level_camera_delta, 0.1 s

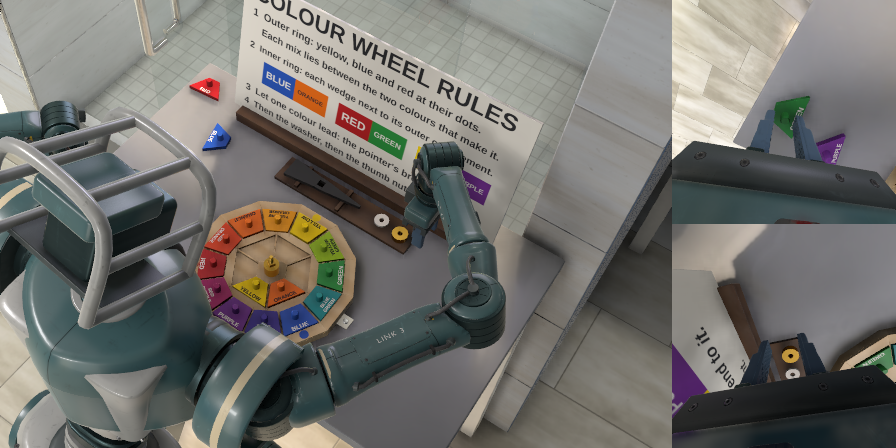R 211 1335 872, 0 100 0, -57 0 -82, 38. L -421 1372 963, -1 100 0, 97 1 -25, 27. Base. Camera 1401, 3 83 55, 100 -4 0

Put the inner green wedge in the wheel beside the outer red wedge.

R500500500 L500509500500500500500 B500500500
